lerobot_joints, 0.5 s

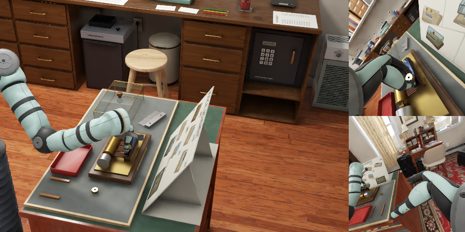R joints 14 54 2 136 -120 61 -125, 412 -135 1013, -5 91 -41, 99 1 -11, 81, tips 13 -10 103, 18 89 104, 3 90 105. L joints 62 -1 38 82 1 -162 144, 520 399 902, 0 0 -100, 49 -87 0, 15, tips 13 -24 104, 18 -52 105, 4 -52 105. Torso joints 209. Base. Camera 1328 -485 1894, -46 67 -58, 80 59 4
{"right_j1.pos": 14.4, "right_j2.pos": 54.2, "right_j3.pos": 1.9, "right_j4.pos": 136.2, "right_j5.pos": -119.8, "right_j6.pos": 61.4, "right_j7.pos": -124.8, "right_grip.pos": 100, "right_thumb_x.pos": 12.6, "right_thumb_y.pos": -10.3, "right_thumb_z.pos": 103.3, "right_index_x.pos": 17.8, "right_index_y.pos": 89.0, "right_index_z.pos": 104.3, "right_middle_x.pos": 3.4, "right_middle_y.pos": 89.6, "right_middle_z.pos": 105.3, "left_j1.pos": 61.6, "left_j2.pos": -1.5, "left_j3.pos": 38.0, "left_j4.pos": 81.8, "left_j5.pos": 0.9, "left_j6.pos": -162.3, "left_j7.pos": 144.4, "left_grip.pos": 19, "left_thumb_x.pos": 12.6, "left_thumb_y.pos": -23.8, "left_thumb_z.pos": 104.2, "left_index_x.pos": 18.1, "left_index_y.pos": -52.0, "left_index_z.pos": 105.1, "left_middle_x.pos": 3.6, "left_middle_y.pos": -51.6, "left_middle_z.pos": 105.4, "t1.pos": 209.0, "forward.pos": 0.0, "left.pos": 0.0, "turn_left.pos": 0.0}

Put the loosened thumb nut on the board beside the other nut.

{"right_j1.pos": 14.5, "right_j2.pos": 54.1, "right_j3.pos": 1.9, "right_j4.pos": 136.2, "right_j5.pos": -119.9, "right_j6.pos": 61.4, "right_j7.pos": -124.8, "right_grip.pos": 100, "right_thumb_x.pos": 12.6, "right_thumb_y.pos": -10.3, "right_thumb_z.pos": 103.3, "right_index_x.pos": 17.8, "right_index_y.pos": 89.0, "right_index_z.pos": 104.3, "right_middle_x.pos": 3.4, "right_middle_y.pos": 89.6, "right_middle_z.pos": 105.3, "left_j1.pos": 64.4, "left_j2.pos": -2.3, "left_j3.pos": 40.5, "left_j4.pos": 82.4, "left_j5.pos": -4.5, "left_j6.pos": -160.4, "left_j7.pos": 139.8, "left_grip.pos": 1, "left_thumb_x.pos": 10.5, "left_thumb_y.pos": -31.7, "left_thumb_z.pos": 102.2, "left_index_x.pos": 17.1, "left_index_y.pos": -47.9, "left_index_z.pos": 104.1, "left_middle_x.pos": 3.8, "left_middle_y.pos": -47.1, "left_middle_z.pos": 103.8, "t1.pos": 209.1, "forward.pos": 0.0, "left.pos": 0.0, "turn_left.pos": 0.0}
